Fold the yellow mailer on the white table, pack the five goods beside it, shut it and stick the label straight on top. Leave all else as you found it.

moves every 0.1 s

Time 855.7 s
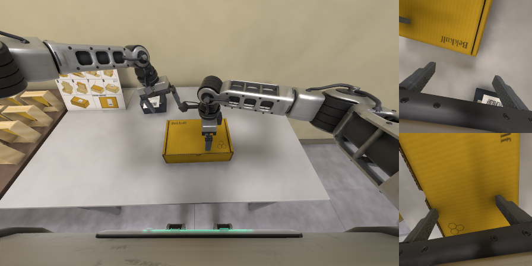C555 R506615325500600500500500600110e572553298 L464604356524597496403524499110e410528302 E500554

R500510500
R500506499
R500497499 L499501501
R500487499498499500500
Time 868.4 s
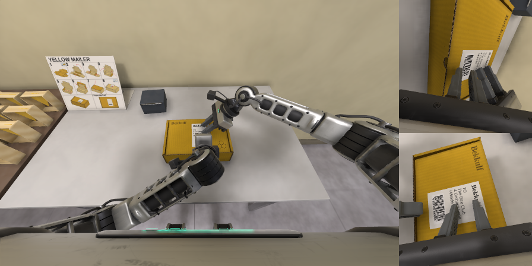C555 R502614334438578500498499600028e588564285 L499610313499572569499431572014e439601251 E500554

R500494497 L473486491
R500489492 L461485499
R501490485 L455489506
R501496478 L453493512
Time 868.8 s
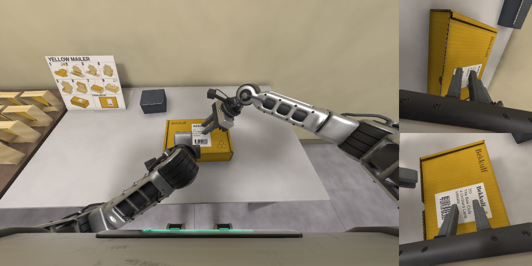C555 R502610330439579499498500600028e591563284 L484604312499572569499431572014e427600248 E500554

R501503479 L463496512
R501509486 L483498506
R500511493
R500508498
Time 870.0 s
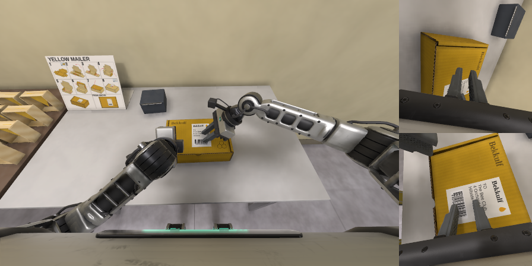C555 R502612324438579499498500600028e594564281 L474603315499572569499431572014e419598248 E500554

R500479500
R500490500
hold
hold
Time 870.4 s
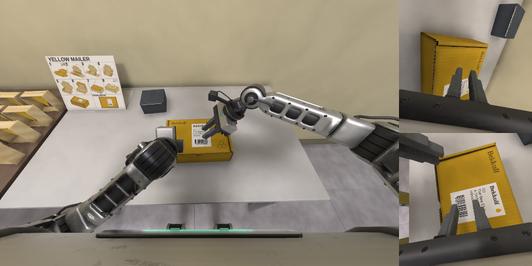C555 R502606324439579499498500600028e595562282 L474603315499572569499431572014e419598248 E500554

hold
R516493500500500500532 L488500512500500500540
R533486500 L476499524500500500540
R542486500 L468497526501500500531
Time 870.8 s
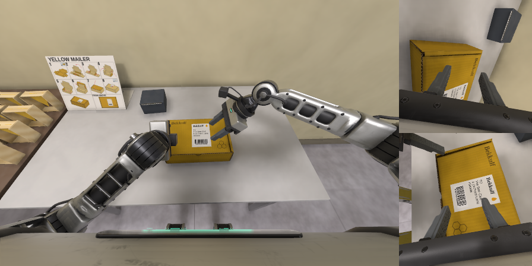C555 R512602323439579499498500600060e600559279 L468602322499572569499431572054e415596249 E500554

R545490499 L462495521
R546492499 L459491516500500500500
R545493499 L458488513
R545493499 L458486513
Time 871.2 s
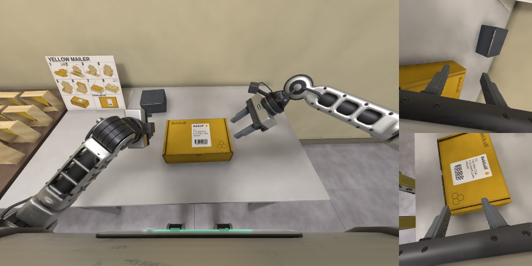C555 R532599322438579499498500600060e611554269 L449598330499572569499431572060e402590249 E500554

R546493500 L461487513
R546492500 L477492508
R542493499 L493497503
R526496500
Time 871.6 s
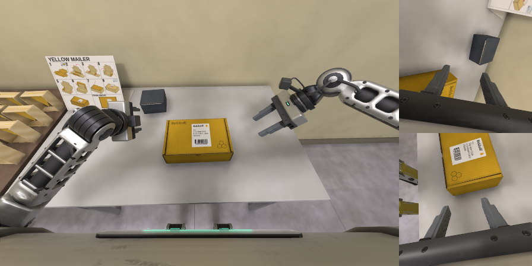C555 R551595322439579499499500600060e618548259 L441595333499572569499431572060e394585249 E500554

R508499500
hold
hold
hold
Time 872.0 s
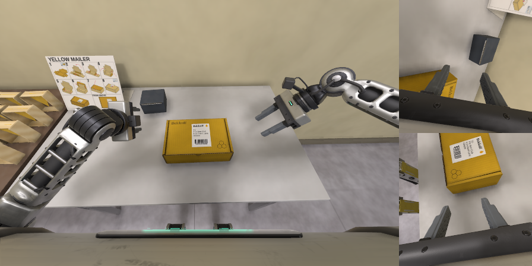C555 R551595322439579499498500600060e618547258 L441595333499572569499431572060e395585249 E500554

hold
hold
hold
hold
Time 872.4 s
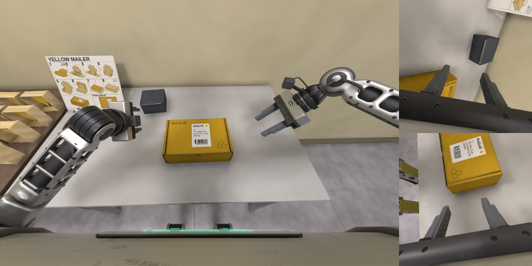C555 R551595322439579499498500600060e618547259 L441595333499572569499431572060e395585249 E500554

hold
hold
hold
hold
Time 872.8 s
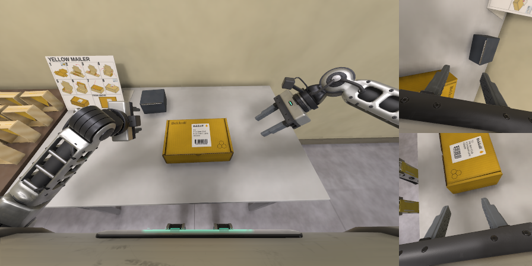C555 R551595322439579499498500600060e618547258 L441595333499572569499431572060e395585249 E500554

done
